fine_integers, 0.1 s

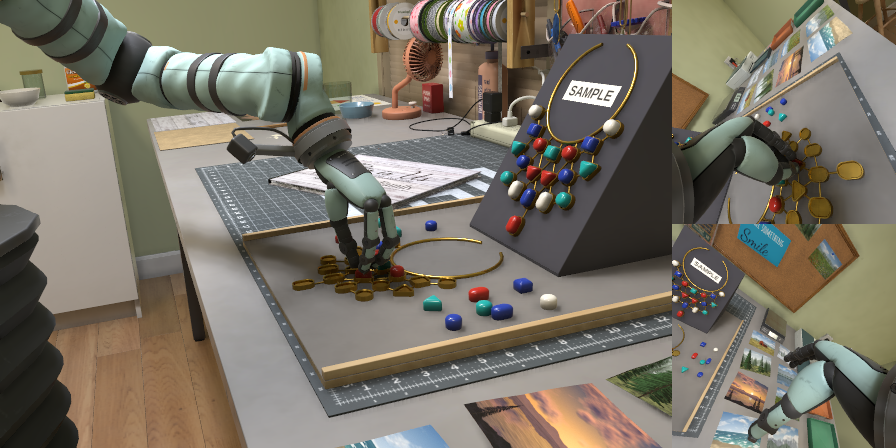R 464 56 325, 0 0 -100, 100 0 0, 81, tips 13 -10 103, 18 89 104, 3 90 105. L 429 270 34, 0 0 -100, -82 57 0, 3, tips 13 -30 104, 18 -46 106, 3 -47 105. Camera 485 -395 286, -11 95 -30, 99 10 -7
46381,5570,32521,-22206,-22215,47,8060,1258,-1032,10330,1784,8896,10429,337,8961,10529,42873,26979,3353,-14483,27869,-21,334,1251,-3029,10415,1761,-4557,10552,302,-4689,10505

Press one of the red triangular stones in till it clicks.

46403,5569,32502,-22203,-22208,58,8060,1258,-1031,10331,1785,8896,10429,337,8961,10529,43431,27026,4676,-14891,27617,-21,1044,1250,-2527,10418,1763,-5167,10556,301,-5192,10507
